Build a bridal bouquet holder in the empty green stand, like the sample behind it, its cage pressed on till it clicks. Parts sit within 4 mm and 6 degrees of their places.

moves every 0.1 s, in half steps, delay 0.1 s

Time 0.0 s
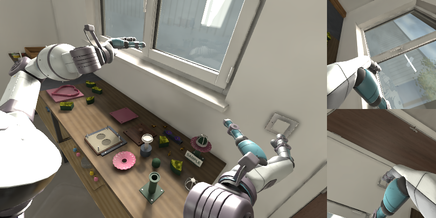C531 R573559326517492598598512484119t521486652i530630654m506630655e556663229 L477535436589483542541490409119t521513652i530370654m506370654e349588433

hold
B496500500
B487501500
B475501499
B462502499
B451502499
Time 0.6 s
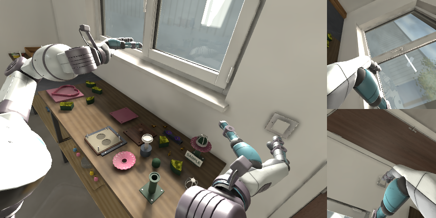C531 R568560323517492598598513484119t521486652i530630654m506630655e551663227 L472536434589483542541490409119t521513652i530370654m506370654e344588431

B443503499
B438503499
B436503499
B437503499
B440503499
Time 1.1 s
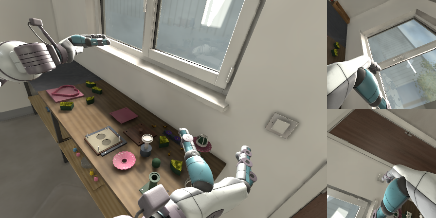C531 R538559309518492598598512483119t521486652i530630654m506630655e524663213 L442535420589482542540490409119t521513652i530370654m506370654e317588418

B446502499
B454502499
B465502499
B477501499
B489500500
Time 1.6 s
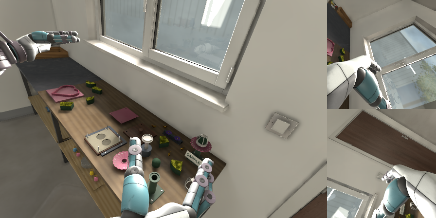C531 R514558297518492598598512483119t521486652i530630654m506630655e499663201 L419535408589482541540490409119t521513652i530370654m506370654e293588407

hold
hold
hold
hold
hold
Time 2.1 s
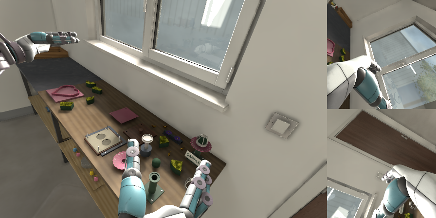C531 R515559297518492598598512483119t521486652i530630654m506630655e496663200 L419535408589483541540490409119t521513652i530370654m506370654e291588406

hold
hold
hold
hold
hold
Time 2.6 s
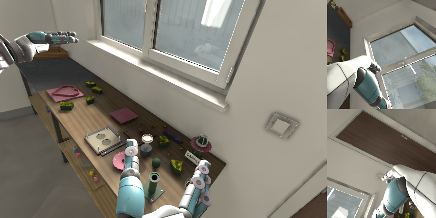C531 R514559297518492598598512483119t521486652i530630654m506630655e496663200 L419535408589483541540490409119t521513652i530370654m506370654e291588406

hold
L504504499498502500500
L510510500494506499500
L514516498492508501500
L519522497490510500500
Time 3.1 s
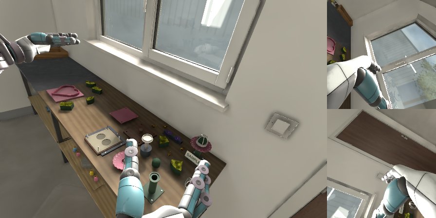C531 R514559297518492598598512483119t521486652i530630654m506630655e496663200 L420536408590483539538487408119t521513652i530370654m506370654e291589406

L523526494486514500500e498504500
L528532493482518499500e494508499
L530536489478520498500
L533542485476522498500
L538548480472524497500e500514502
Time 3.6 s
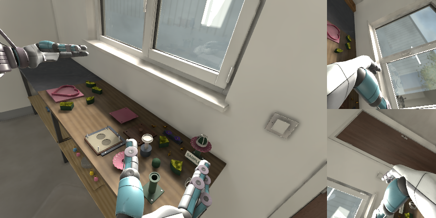C531 R514559297518492598598512483119t521486652i530630654m506630655e496663200 L428545405595487528523472407119t521514652i530370654m506370654e290590406

L539552476466526496500e498512500
L538550468462528495500e498516502
L539552462456530494500e502518502
L540554458452530494500e503522505
L539552452446530493500e505522505
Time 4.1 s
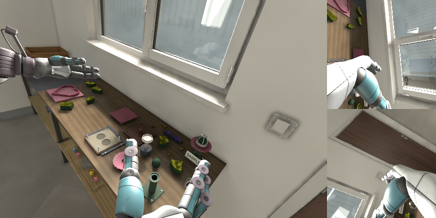C531 R514559297518492598598512483119t521486652i530630654m506630655e496663200 L439559396599488508499440420119t521514652i530370654m506370654e290594406

L536548443443530490500e505524505
L533542437439532489500e503528505
L530534434433532490500
L526526431428530492500
L522518431422528491500
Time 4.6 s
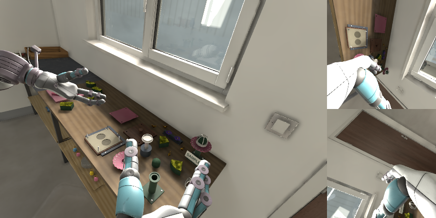C531 R514559297518492598598512483119t521486652i530630654m506630655e496663200 L448570379597476491475408469119t521514652i530370654m506370654e291600407

L520510432418526492500
L517500438416526491500e509522506
Re498502500 L514488444412524493500e515528507
L513480451408522494500e518534511
Re500500500 L514470456395522496500e521532510
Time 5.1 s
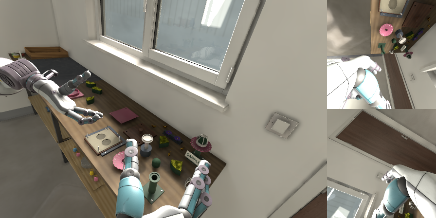C531 R514559297518492598598512483119t521486652i530630654m506630655e496663200 L452570364592462494468415543119t521514652i530370654m506370654e293605409

L515468472399520497500e523528510
L517468487403516499500e525526510
L518468501400514501500e523528510
L520472514400512503500e527526509
L526480525402510505500
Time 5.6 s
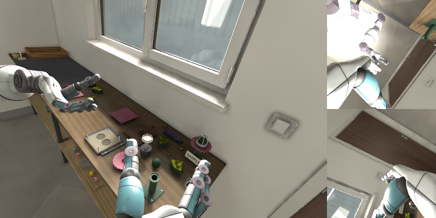C531 R514559297518492598598512483119t521486652i530630654m506630655e496663200 L456562360593467517478490597119t521514652i530370654m506370654e298610411

L531486534401508507500
L533498542401504509500
L534510549403502511500
L535524553407500512500
L537536555408496514500
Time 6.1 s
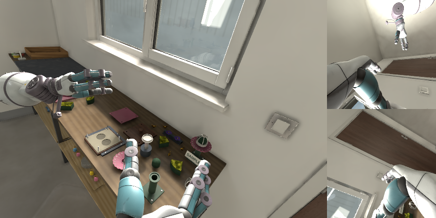C531 R514559297518492598598512483119t521486652i530630654m506630655e496663200 L464562371596500529479570568119t521514652i530370654m506370654e304614413

L539550556412494517500e529510507
L536562551416492518500e523502506
L533572544419490520500e523502506
L530582540423486521500e525504506
L525588533427484524500e525502506
